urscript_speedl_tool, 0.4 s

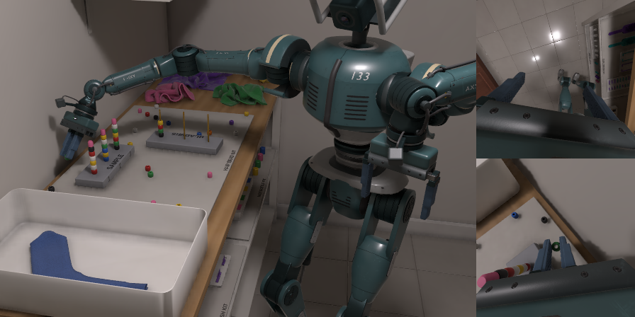R -508 714 1416, -37 79 -49, -80 0 61, 16. L 302 528 857, 0 100 0, -77 0 64, 110. Base. Camera 805, 0 46 89, 100 -1 0

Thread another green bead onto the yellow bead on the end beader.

speedl(in_tool([-0.065, 0.019, -0.214, 0.14, 0.00, -0.21]), a=5) # right
rq_move(239) # right
speedl(in_tool([0.000, 0.000, 0.000, 0.00, 0.00, 0.00]), a=5) # left
rq_move(0) # left
set_base([0.000, 0.000, 0.000])
